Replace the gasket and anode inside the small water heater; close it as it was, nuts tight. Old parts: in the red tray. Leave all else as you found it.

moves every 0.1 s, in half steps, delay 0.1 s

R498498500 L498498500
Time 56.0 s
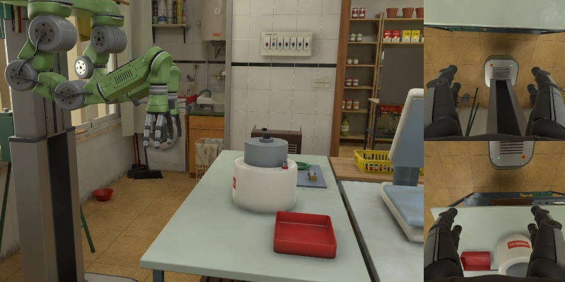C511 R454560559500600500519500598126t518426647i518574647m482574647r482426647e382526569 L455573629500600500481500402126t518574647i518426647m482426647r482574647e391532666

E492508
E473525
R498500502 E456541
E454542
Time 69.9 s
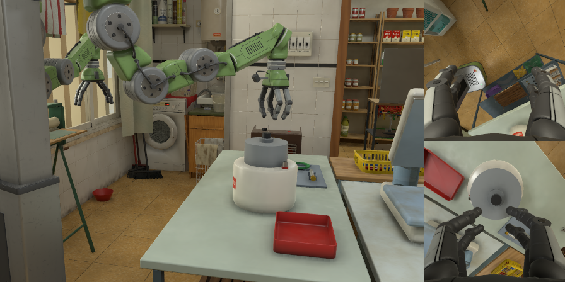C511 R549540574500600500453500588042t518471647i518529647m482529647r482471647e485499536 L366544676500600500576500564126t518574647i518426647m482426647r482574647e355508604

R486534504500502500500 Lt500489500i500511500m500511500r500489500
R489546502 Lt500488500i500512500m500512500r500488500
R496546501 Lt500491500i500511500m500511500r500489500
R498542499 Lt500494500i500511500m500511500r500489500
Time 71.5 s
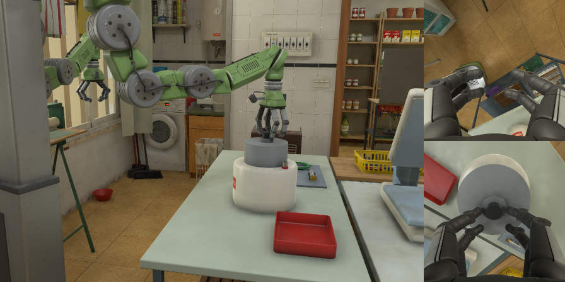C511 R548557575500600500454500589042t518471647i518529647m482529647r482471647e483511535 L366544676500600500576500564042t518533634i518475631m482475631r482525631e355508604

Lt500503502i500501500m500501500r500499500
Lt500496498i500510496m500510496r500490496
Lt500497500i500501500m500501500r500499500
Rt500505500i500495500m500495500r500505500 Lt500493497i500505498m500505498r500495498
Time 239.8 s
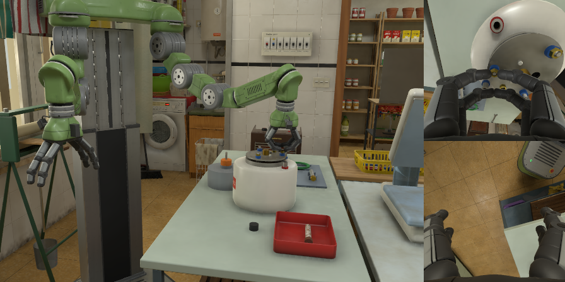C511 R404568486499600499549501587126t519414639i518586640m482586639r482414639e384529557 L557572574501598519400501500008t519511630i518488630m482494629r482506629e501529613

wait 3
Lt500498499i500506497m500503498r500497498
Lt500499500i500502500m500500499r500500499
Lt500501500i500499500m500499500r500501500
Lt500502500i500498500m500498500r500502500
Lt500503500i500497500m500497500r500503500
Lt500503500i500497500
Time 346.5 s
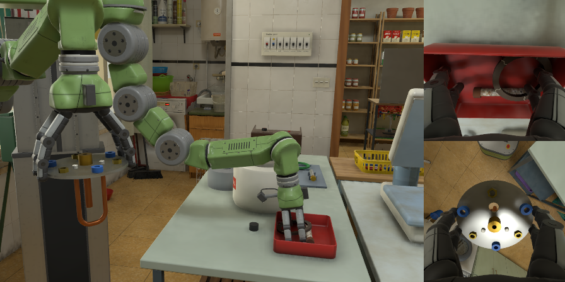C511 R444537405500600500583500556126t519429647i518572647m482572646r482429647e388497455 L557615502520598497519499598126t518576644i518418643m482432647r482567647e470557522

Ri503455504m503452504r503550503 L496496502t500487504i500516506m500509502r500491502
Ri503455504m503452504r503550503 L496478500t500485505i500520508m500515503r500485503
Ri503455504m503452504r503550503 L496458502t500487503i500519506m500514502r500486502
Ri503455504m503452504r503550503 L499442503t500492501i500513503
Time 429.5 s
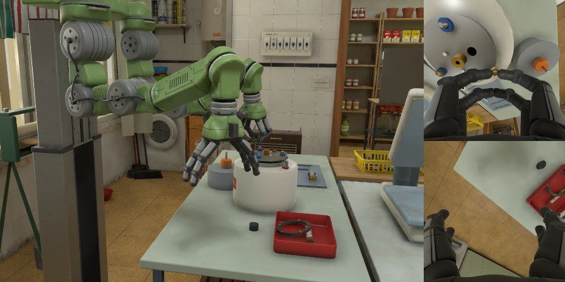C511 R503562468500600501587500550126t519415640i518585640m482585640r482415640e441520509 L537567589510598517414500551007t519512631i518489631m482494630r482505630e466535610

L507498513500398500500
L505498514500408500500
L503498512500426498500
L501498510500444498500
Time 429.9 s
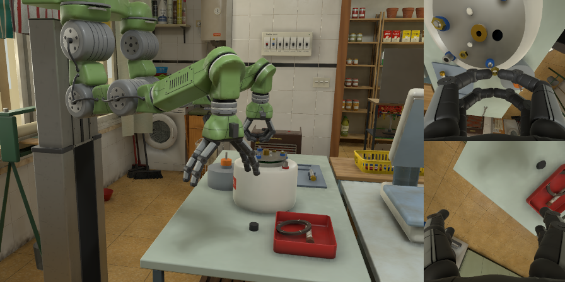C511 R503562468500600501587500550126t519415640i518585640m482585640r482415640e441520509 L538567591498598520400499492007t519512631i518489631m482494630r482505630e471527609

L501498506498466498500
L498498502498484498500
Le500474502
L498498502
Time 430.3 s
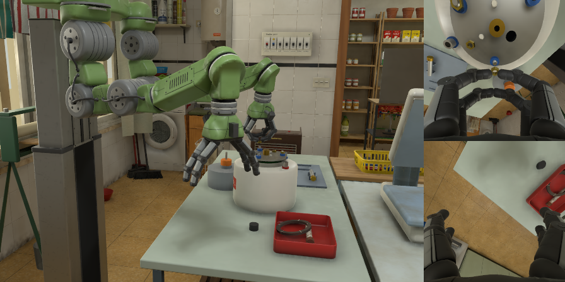C511 R503562468500600501587500550126t519415640i518585640m482585640r482415640e441520509 L538567591494598518405500470007t519512631i518489631m482494630r482505630e473525609

hold
L500502500502502502500
L501510494503500506500
L501512494503500506500e515494490
L500512498e508498495
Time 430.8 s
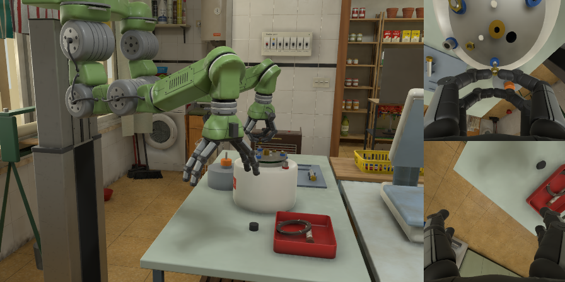C511 R503562468500600500587500550126t519415640i518585640m482585640r482415640e441520509 L539568590492598520405498470007t519512631i518489631m482494630r482505630e475524608

L498512500e502504500
L496512502e500508500
L498508502500508498500
L500502502498518500500
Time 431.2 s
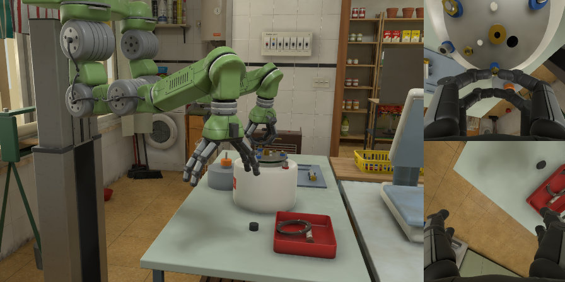C511 R503562468500600501587500550126t519415640i518585640m482585640r482415640e441520509 L539571590491598520404498471007t519512631i518489631m482494630r482505630e474525608

L502500504500534500500
L506500503500550500500
L508500501500572500500
L510500499500596500500
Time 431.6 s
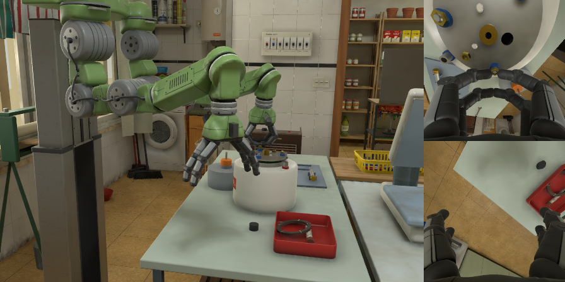C511 R503562468500600501587500550126t519415640i518585640m482585640r482415640e441520509 L540571590496598521400498494007t519512630i518489631m482494630r482505630e473526608

L512500497500608500500e475512509
Re502500500 L510500495500612500500e471508513
L507500491500614500500
L505500489500614500500
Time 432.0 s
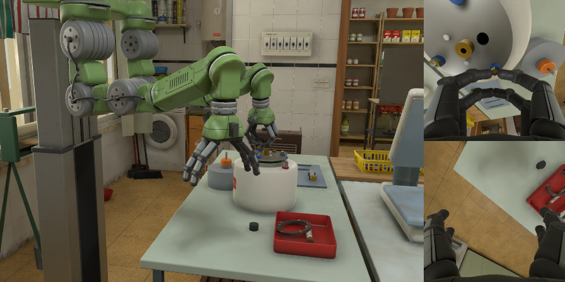C511 R503562468500600501587500550126t519415640i518585640m482585640r482415640e441520509 L543571589514598517431497572007t519512630i518488631m482494630r482505630e466529611

L503500488500612500500
L499500488500612500500
L497500488498612500500
L493500489498612500500
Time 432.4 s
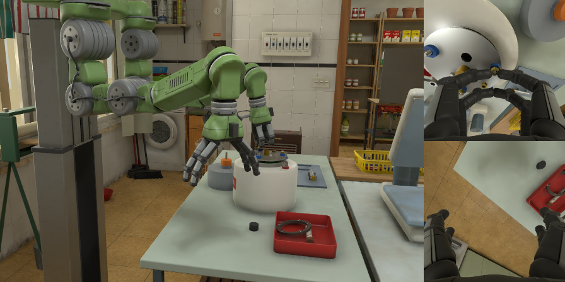C511 R503562468500600501587500550126t519415640i518585640m482585640r482415640e441520509 L545571585521598501507497600007t519512630i518488631m482494630r482505630e462530615

L491500491500612500500
L489500491500612500500
L485500493500614500500
L484500498500614500500
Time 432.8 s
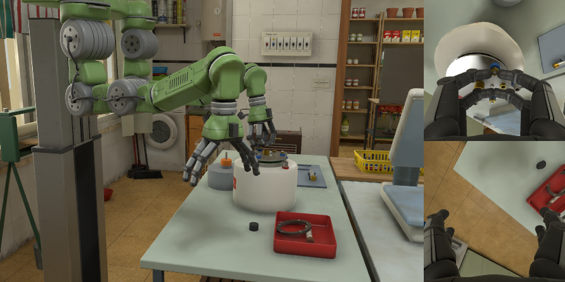C511 R503562468500600501587500550126t519415640i518585640m482585640r482415640e441520509 L543571582515598485579498562007t519512630i518488631m482494630r482505630e463528617

L484500500500612500500
L484500504500612500500
L482500506500614500500
Re502502500 L485500510500614500500e533470493
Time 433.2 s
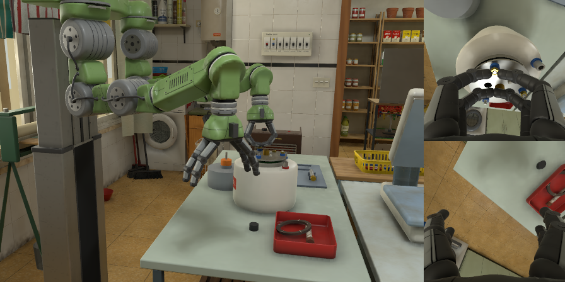C511 R503562468500600501587500550126t519415640i518585640m482585640r482415640e441520509 L539571581498598479599498483007t519512630i518488631m482494630r482505630e468521617

L487500513500612500500e535482490
L487500515500614500500e533490487
L490500517500614500500e531488485
L494500517500614500500e526486483
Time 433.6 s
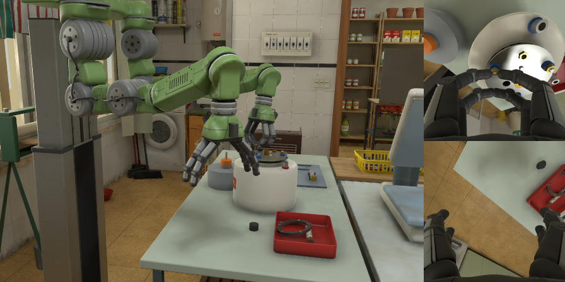C511 R503562468500600501587500550126t519415640i518585640m482585640r482415640e441521509 L536571583483598487553498415007t519512630i518489631m482494630r482505630e474518614

Re502502500 L496500519500614500500e520486482
L500500518500614500500
L502500516500602500500e508490483
L503500514500584500500e505500487
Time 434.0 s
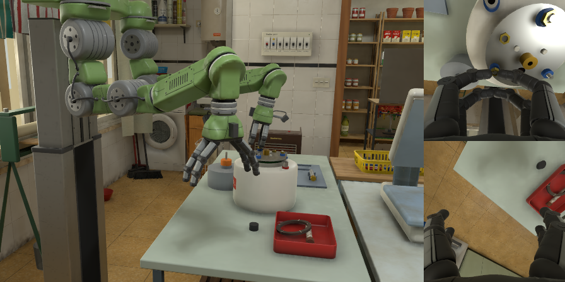C511 R503562468500600501587500550126t519415640i518585640m482585640r482415640e441521509 L536571587479598504474498404007t519512630i518489631m482494630r482505630e476514611

L501500510500554500500
L501500506500524500500
hold
hold
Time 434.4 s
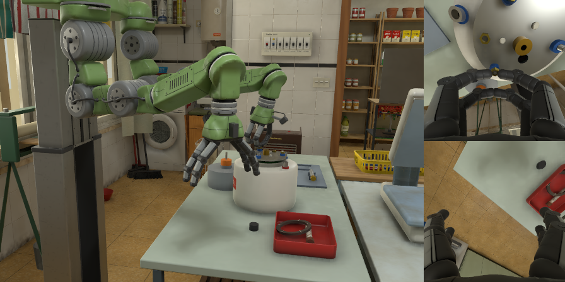C511 R503562468500600501587500550126t519415640i518585640m482585640r482415640e441521509 L536572588481598510444498417007t519512630i518489630m482494630r482505630e476514610

Li501507497m500506497
Lt500498499i500503499m500503499r500497499
Lt500501500i500499500m500501500r500499500
Lm500499500r500501500
Lt500502500i500498500m500498499r500502499
Lt500503500i500497500m500498499r500502499
Lt500504500i500496500m500497500r500503500
Lt500506500i500494500m500491500r500511500
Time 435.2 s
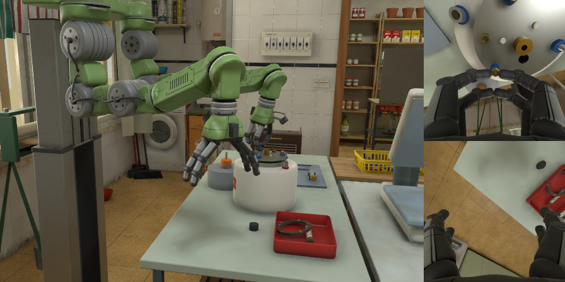C511 R503562468500600501587500550126t519415640i518585640m482585640r482415640e441521509 L536572589481598510444498417012t519515630i518487630m482491630r482507630e476514610

Lt500503500i500496500
Lm500493500
hold
hold
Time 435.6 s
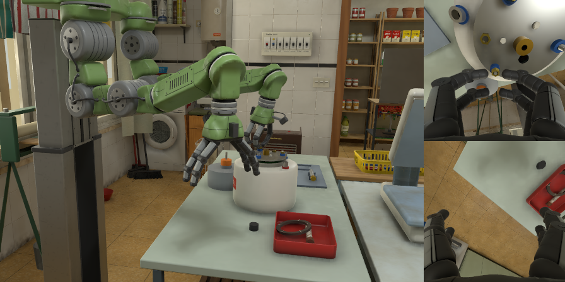C511 R503562468500600501587500550126t519415640i518585640m482585640r482415640e441521509 L536572588481598510444498417021t519519630i518482631m482483630r482517630e476514610

hold
L496500500500486498500
L494504497501464494500
L493504493501436494500
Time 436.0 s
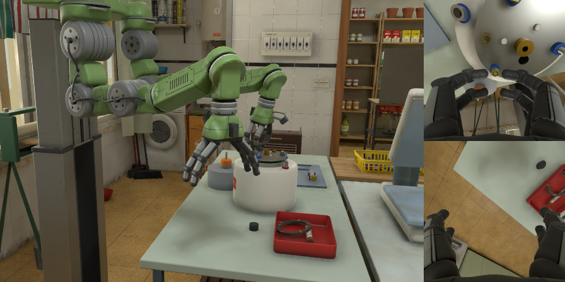C511 R503562468500600501587500550126t519415640i518585640m482585640r482415640e441521509 L536572588482598509454499411020t519519630i518482631m482482630r482518630e475516611

L493502491502408498500
L497498488500394500500e503520510
L501500488500392500500e497516512
L503500488500390500500
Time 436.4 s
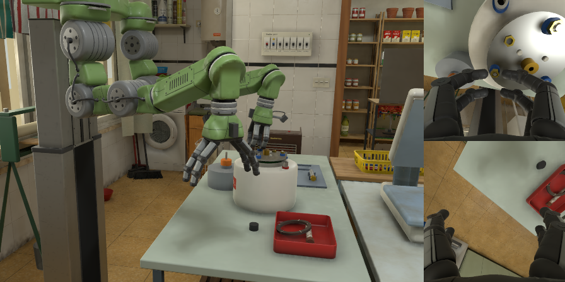C511 R503562468500600501587500550126t519415640i518585640m482585640r482415640e441521509 L536573585481598496525500403020t519519630i518482631m482482630r482518630e475521613

L505498489500388500500
L507498491500390500500
Re502498500 L509498493500390500500e487542509
L510500495500390500500
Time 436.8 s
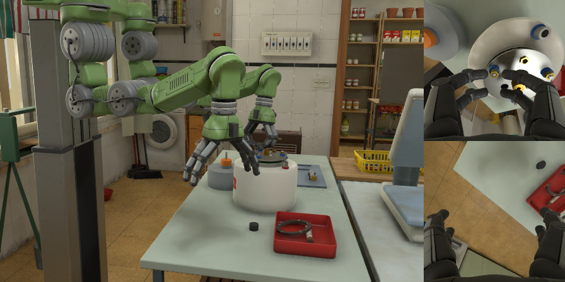C511 R503562468500600501587500550126t519415640i518585640m482585640r482415640e441521509 L538572582491598484588500452020t519519630i518482631m482482630r482518630e472530615

L512498499500390500500
L512498501500390500500
L512500503500390500500
L513500507500390500500
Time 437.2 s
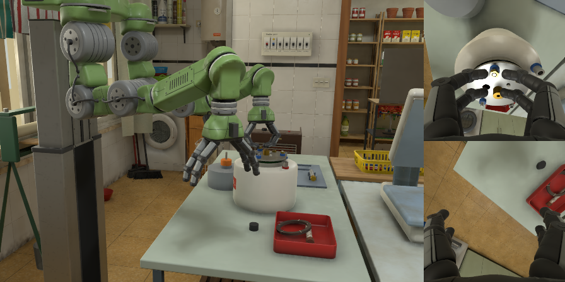C511 R503562468500600501587500550126t519415640i518585640m482585640r482415640e441521509 L541572582504598482598500521020t519519630i518482631m482482630r482518630e470537615

L511498509500390500500
L509498511500390500500
L505498514500390500500
L504498516500390500500
